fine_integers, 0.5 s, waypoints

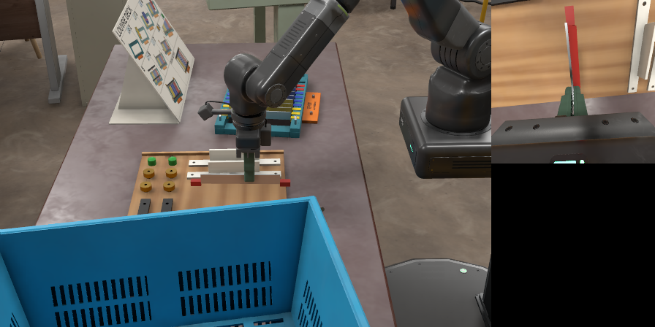R 542 227 118, 1 0 -100, -3 -100 0, 2. Base. Camera 516 1531 951, 2 -85 -53, -100 -1 -2
54236,22673,11783,-31374,429,-116,215,0,0,0

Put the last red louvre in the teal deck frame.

52189,2863,11820,-31384,896,-327,16,-21,-3,0
